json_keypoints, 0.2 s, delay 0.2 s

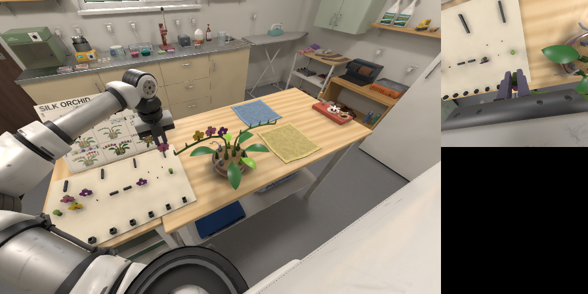R 704 -34 193, 0 0 -100, 0 -100 0, 12. Base. Camera 242 -36 605, 62 -31 -72, -45 -89 0
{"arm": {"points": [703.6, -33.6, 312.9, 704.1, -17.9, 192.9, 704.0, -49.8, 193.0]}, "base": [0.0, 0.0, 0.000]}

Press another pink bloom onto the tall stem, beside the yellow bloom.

{"arm": {"points": [663.6, -93.4, 387.8, 662.3, -84.7, 267.7, 662.3, -104.7, 267.9]}, "base": [-0.1, 0.2, 0.000]}
